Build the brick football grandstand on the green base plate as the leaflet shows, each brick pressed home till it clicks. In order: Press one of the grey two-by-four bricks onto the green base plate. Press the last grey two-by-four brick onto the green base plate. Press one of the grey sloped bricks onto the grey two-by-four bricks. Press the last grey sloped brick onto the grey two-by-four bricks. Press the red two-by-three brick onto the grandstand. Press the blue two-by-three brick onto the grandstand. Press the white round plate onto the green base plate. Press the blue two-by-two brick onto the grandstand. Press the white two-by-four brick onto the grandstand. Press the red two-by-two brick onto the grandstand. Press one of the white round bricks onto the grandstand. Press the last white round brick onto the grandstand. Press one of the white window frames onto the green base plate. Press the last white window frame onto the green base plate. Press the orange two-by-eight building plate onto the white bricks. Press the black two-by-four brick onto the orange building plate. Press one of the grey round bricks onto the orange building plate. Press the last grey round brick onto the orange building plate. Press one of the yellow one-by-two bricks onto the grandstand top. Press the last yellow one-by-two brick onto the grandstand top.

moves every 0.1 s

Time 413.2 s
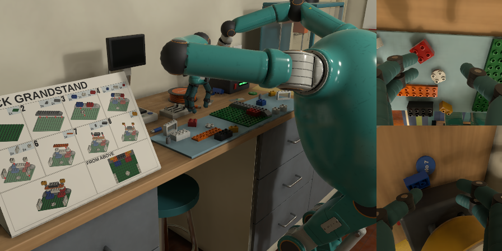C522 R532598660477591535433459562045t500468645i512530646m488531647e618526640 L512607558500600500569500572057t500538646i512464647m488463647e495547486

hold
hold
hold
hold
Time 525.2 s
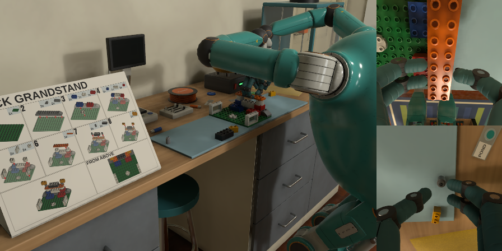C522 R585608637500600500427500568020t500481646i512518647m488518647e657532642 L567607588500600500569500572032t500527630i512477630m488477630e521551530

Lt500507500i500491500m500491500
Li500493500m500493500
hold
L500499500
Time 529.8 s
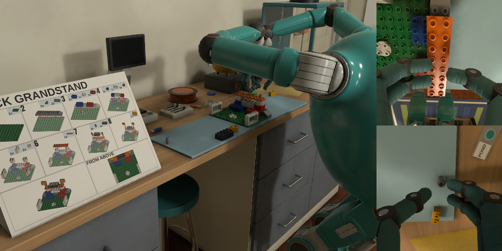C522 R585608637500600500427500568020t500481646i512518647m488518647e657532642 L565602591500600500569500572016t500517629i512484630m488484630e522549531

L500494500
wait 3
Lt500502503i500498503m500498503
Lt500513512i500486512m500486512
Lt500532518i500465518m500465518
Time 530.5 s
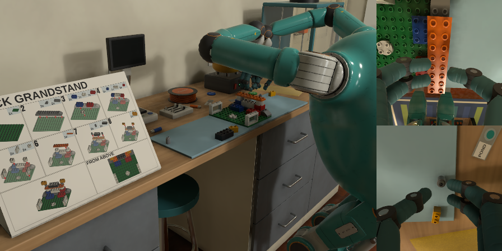C522 R585608637500600500427500568020t500481646i512518647m488518647e657532642 L565601591500600500569500572023t500521634i512480635m488480635e522548531

Lt500546514i500455514m500455514
Lt500543505i500461505m500461505
Lt500528499
Lt500514497i500486497m500486497
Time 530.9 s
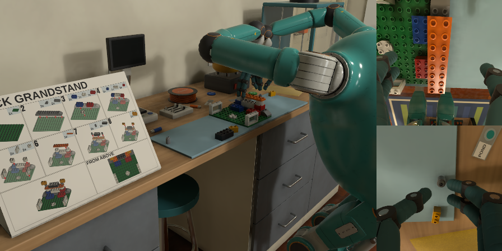C522 R585608637500600500427500568020t500481646i512518647m488518647e657532642 L565601591500600500569500572119t500570647i512434649m488434648e522548531

hold
Lm500495499
L499497496500498500500t500492500i500508500m500509500
L496492491500494500500t500488500i500512500m500512500
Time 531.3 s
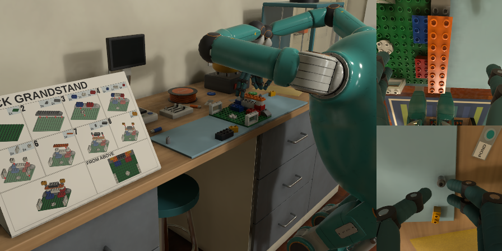C522 R585608637500600500427500568020t500481646i512518647m488518647e657532642 L565600591500600500569500573126t500573646i512428647m488428647e522548530

L490491481500486500500t500488500i500511500m500511500
L484495469500478500500t500491499i500510499m500510499
L479500459500472499500t500493500i500510500m500511500e477496461
L477503454500469499500t500495500i500511500m500511500e476496453
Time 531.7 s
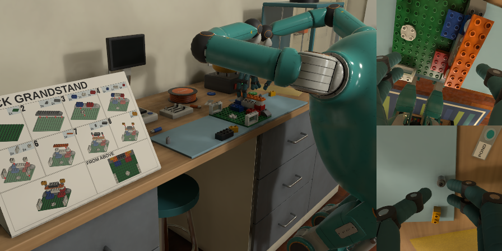C522 R585608637500600500427500568020t500481646i512518647m488518647e657532642 L559598579500600500544500590098t500559646i512444647m488444647e515545519

L476506451500467500500t500494500i500511500m500512500e479497450
L476508451500466500500t500493500i500511500m500512500e482499447
L476509451500466499500t500492500i500511500m500512500e486499444
L476510451499466499500t500492500i500512500m500512500e490498442
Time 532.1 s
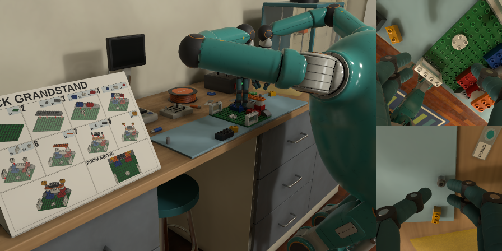C522 R585608637500600500427500568020t500481646i512518647m488518647e657532642 L548601557500600501496499600077t500551646i512456647m488458647e507545495

L475511451499466499500t500492500i500512500m500512500e495497440
L475511452500466500500t500491500i500511500m500506500
L477511454500468500500t500491500i500505500m500505500
L480510458500471500500t500490500i500505500m500504500
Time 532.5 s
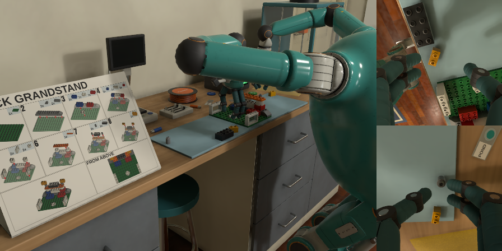C522 R585608637500600500427500568020t500481646i512518647m488518647e657532642 L538606536500600501448499585056t500541646i512469647m488468647e507543468

L483509466499476500500t500489500
L488506477499483500500t500495499i500506499m500505499
L493504487499491500500t500497500i500501500m500501500
L497501495500496500500t500495499i500503499m500504499
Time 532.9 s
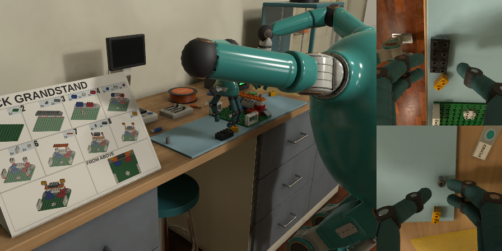C522 R585608637500600500427500568020t500481646i512518647m488518647e657532642 L533609525500600500427500569043t500533645i512473647m488472646e511541455

Lt500497500i500498500m500499500
L500500500
hold
hold
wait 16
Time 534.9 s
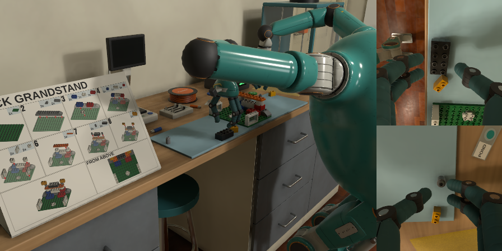C522 R585608637500600500427500568020t500481646i512518647m488518647e657532642 L533609525500600500427500568041t500530645i512471646m488472646e511541454

L501507502500502500500
L502514504500503499500
L501519504
L500519502t500496500i500504500m500504500
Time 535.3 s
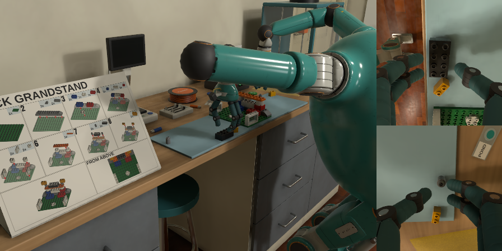C522 R585608637500600500427500568020t500481646i512518647m488518647e657532642 L533614526501600500428500570041t500530645i512471646m488472646e510544456

L500515500t500495500i500505500
L500510500t500495500m500504500
L500505500t500495500i500505500m500504500
Lt500495500i500505500m500504500
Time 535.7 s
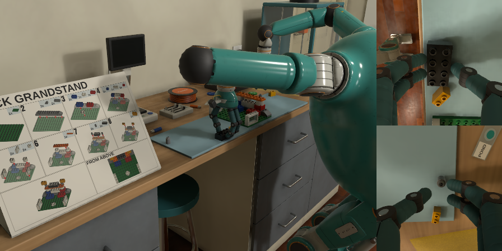C522 R585608637500600500427500568020t500481646i512518647m488518647e657532642 L533618526501600500428500570031t500524645i512476646m488476646e509546457

Lt500495500i500505500m500504500
Lt500497499i500502500m500501500
Lt500491497i500506498m500505498
Lt500485494i500511496m500510497
